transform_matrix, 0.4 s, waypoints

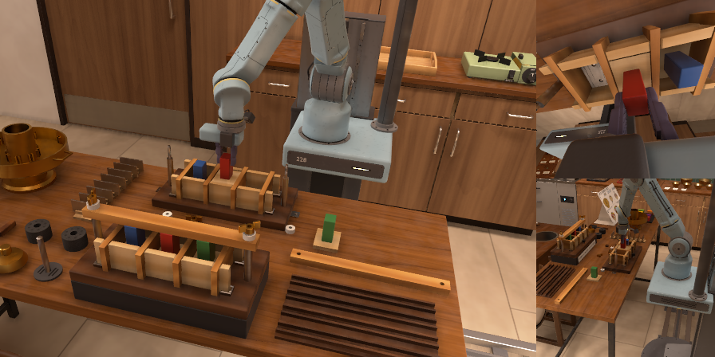R 425 -196 133, -1 0 -100, 0 -100 0, 25. Base. Camera 1417 124 704, -84 -19 -51, -24 97 5
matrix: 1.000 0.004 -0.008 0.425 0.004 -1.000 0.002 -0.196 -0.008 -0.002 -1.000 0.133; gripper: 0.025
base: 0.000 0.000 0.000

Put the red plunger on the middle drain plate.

matrix: 1.000 0.007 0.000 0.425 0.007 -1.000 -0.004 -0.196 -0.001 0.004 -1.000 0.123; gripper: 0.014
base: 0.000 -0.001 0.000
